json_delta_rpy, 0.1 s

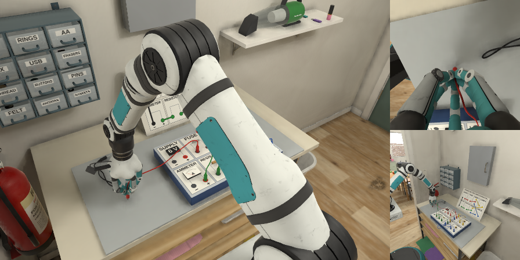R 595 122 61, -3 6 -100, 46 -88 -7, 2, tips 0 -11 147, 10 -4 148, 6 6 146, -5 7 146, -8 -3 146. Base. Camera -35 255 811, 66 -41 -63, -52 -85 1

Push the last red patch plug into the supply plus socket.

{"arm": {"grip": 0.00, "thumb": {"thumb_x": 0.0, "thumb_y": 4.9, "thumb_z": -3.7}, "index": {"index_x": -1.6, "index_y": 1.2, "index_z": -1.7}, "middle": {"middle_x": -2.3, "middle_y": -1.8, "middle_z": -2.2}, "ring": {"ring_x": 1.2, "ring_y": -3.4, "ring_z": -2.2}, "little": {"little_x": 2.0, "little_y": -0.1, "little_z": -1.3}}}
